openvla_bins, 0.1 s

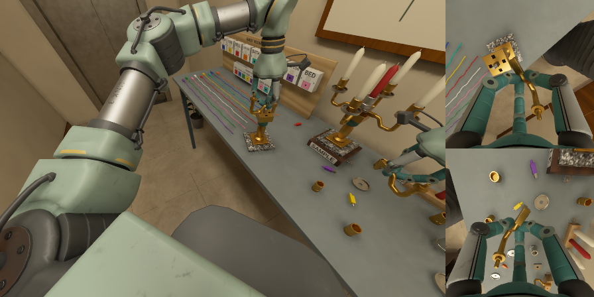R 447 61 383, -6 58 81, 100 0 7, 5, tips 0 -19 146, 4 4 145, -7 4 145. L 146 -153 499, 10 72 69, 27 65 -71, 4, tips 0 16 145, 4 -5 144, -6 -5 143. Base. Camera 497, 0 -68 -73

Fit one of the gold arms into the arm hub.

128 128 128 128 128 128 20 128 128 128 128 128 128 128 128 128 124 125 136 127 131 132 14 128 128 128 128 128 128 128 128 128 128 128 128
